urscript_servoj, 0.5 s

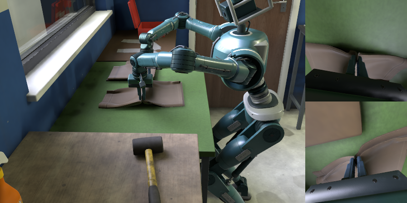R joints 105 35 -106 93 -72 74 -38, 492 -120 860, 0 18 -98, -100 -4 -1, 9. L joints 116 33 -121 94 -61 65 -40, 491 131 864, 0 -19 -98, 100 1 0, 7. Torso joints 262. Base. Camera 294 1488 1565, 10 -88 -47, -100 -9 -4
servoj([1.8281, 0.6138, -1.8437, 1.6254, -1.2584, 1.2911, -0.6670]) # right
rq_move(235) # right
servoj([2.0239, 0.5845, -2.1115, 1.6405, -1.0730, 1.1393, -0.7043]) # left
rq_move(239) # left
set_torso([0.262])
set_base([0.000, 0.000, 0.0000])

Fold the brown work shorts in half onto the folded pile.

servoj([1.9102, 0.6063, -1.8206, 1.5979, -1.1841, 1.3683, -0.6791]) # right
rq_move(245) # right
servoj([2.0888, 0.5900, -2.0635, 1.6144, -1.0205, 1.2394, -0.7136]) # left
rq_move(242) # left
